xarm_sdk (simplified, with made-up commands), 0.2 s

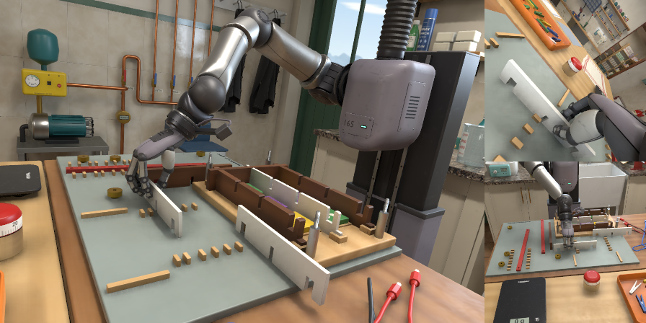R 615 -33 43, 0 0 -100, 100 -3 0, 8, tips 12 31 104, 18 46 106, 4 57 105, -11 48 102. Base. Camera 802 508 261, -55 -80 -25, -83 54 12
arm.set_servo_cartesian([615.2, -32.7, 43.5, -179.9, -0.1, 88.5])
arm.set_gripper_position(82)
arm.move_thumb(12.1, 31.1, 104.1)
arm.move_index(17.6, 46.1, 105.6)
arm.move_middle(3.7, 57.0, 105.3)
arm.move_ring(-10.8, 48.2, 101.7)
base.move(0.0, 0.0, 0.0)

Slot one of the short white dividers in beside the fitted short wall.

arm.set_servo_cartesian([615.2, -32.6, 43.6, -179.9, -0.1, 88.5])
arm.set_gripper_position(0)
arm.move_thumb(11.5, 36.9, 102.7)
arm.move_index(17.8, 42.3, 104.5)
arm.move_middle(3.7, 57.3, 105.3)
arm.move_ring(-10.8, 48.0, 101.6)
base.move(0.0, -0.1, 0.0)
